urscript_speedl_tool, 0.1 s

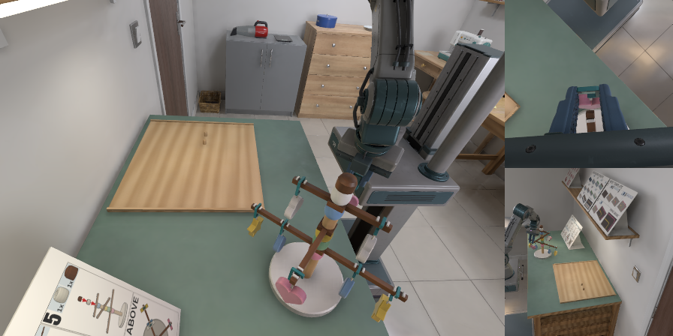R 273 369 431, 19 95 26, 80 1 -59, 22. Base. Camera 597, 5 64 77, 100 -8 0

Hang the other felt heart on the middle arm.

speedl(in_tool([-0.022, 0.003, -0.006, 0.01, 0.05, -0.04]), a=5)
rq_move(255)
set_base([0.000, 0.000, 0.00])
